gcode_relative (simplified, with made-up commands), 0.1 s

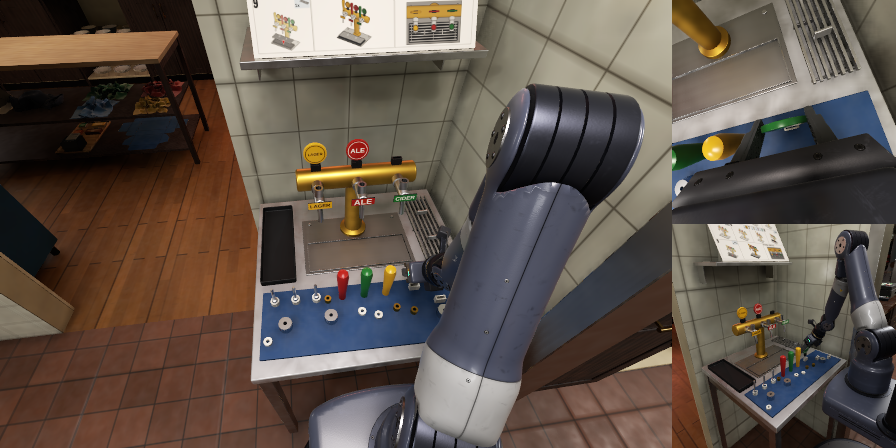R 435 -128 88, 55 -1 -83, -2 -100 0, 58. Base. Head -8 47. Camera 20 142 756, 67 -9 -74, -13 -99 0

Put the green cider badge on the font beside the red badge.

G91 G1 X4.7 Y-0.1 Z13.4 A0.0 B0.0 C0.0 S53.4
